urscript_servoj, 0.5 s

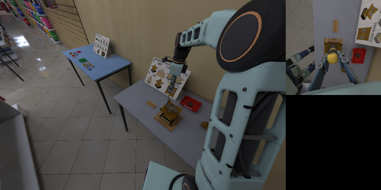R joints -15 24 2 89 -1 67 114, 518 150 317, 0 0 -100, 100 -10 0, 31. Torso joints 412. Base. Camera -4 162 749, 66 23 -72, 34 -94 0
servoj([-0.2678, 0.4167, 0.0419, 1.5568, -0.0220, 1.1738, 1.9812])
rq_move(199)
set_torso([0.412])
set_base([0.000, 0.000, 0.0000])

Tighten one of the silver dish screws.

servoj([-0.0911, 0.4278, 0.2852, 1.5538, -0.1286, 1.1845, 0.8919])
rq_move(216)
